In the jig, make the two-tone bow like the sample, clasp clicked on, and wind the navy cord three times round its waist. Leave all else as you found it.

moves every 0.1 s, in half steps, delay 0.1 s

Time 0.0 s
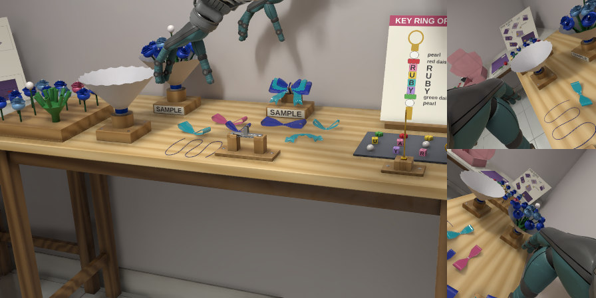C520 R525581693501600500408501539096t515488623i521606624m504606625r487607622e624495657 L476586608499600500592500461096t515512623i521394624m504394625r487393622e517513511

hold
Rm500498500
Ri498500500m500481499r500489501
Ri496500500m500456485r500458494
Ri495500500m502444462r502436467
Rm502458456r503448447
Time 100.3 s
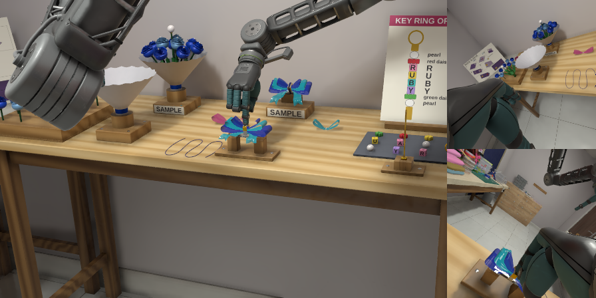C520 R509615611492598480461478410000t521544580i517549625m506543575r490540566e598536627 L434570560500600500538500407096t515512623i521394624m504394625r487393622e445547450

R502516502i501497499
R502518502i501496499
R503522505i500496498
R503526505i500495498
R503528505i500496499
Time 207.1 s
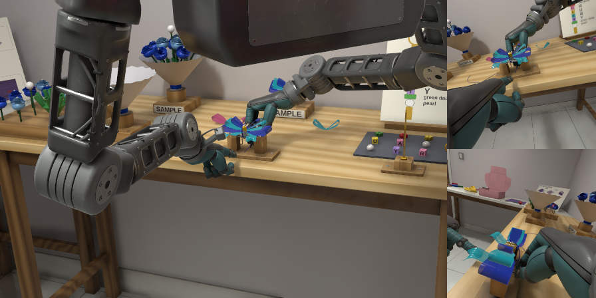C520 R513629615465589472413481545000t515542625i517551625m507543569r490541561e607570553 L497639572534594503487508401000t530418589i528354593m505459564r490462559e445584462

hold
L502498502
L514492519495500503500
L525486536491500504500
L529488547493500505500
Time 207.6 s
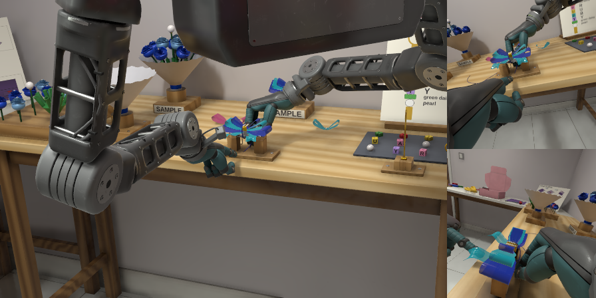C520 R513629615465589472413481545000t515542625i517551625m507543569r490541561e607570553 L498639573534594502487507401000t530418589i528354593m505459564r490462559e446585464

L523496546
L520502543
L518500540
L511500527
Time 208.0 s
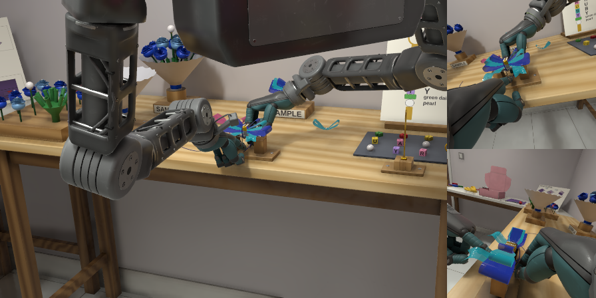C520 R513629615465589472413481545000t515542625i517551625m507543569r490541561e607570553 L503638583532595499487503401000t530418589i528354593m505459564r490462559e452584475

hold
hold
hold
hold
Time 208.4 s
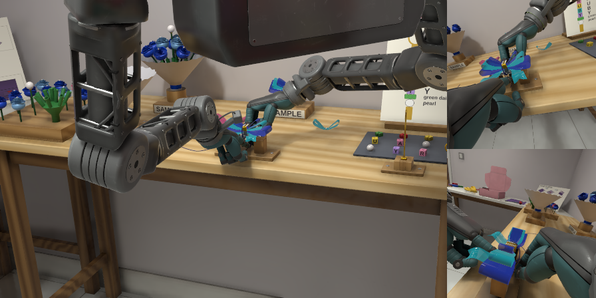C520 R513629615465589472413481545000t515542625i517551625m507543569r490541561e607570553 L505638586532595499487503401000t530418589i528354593m505459564r490462559e453584478

L502506502
L502512502
L502516500
L500514500
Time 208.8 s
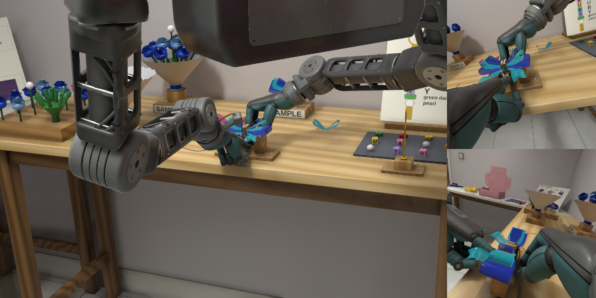C520 R513629615465589472413481545000t515542625i517551625m507543569r490541561e607570553 L505639586532595499487504401000t530418589i528354593m505459564r490462559e454584478

L500510500
hold
Li499501501
Li499501502
